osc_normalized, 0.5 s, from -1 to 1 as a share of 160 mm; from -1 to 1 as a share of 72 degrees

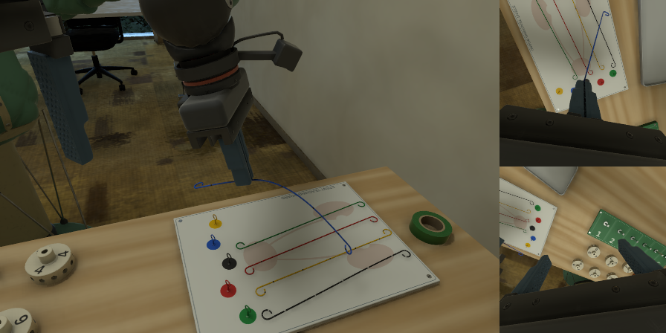R 828 -206 290, 0 0 -100, 0 -100 0, 110. L 852 36 162, 25 9 -96, 33 -94 0, 1. Camera 1032 -250 407, -42 71 -57, 86 52 1

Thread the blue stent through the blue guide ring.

[-0.002, -0.006, 0.001, 0.000, 0.000, -0.001, -1.00, 0.036, -0.108, -0.056, -0.003, -0.040, -0.527, 0.93]
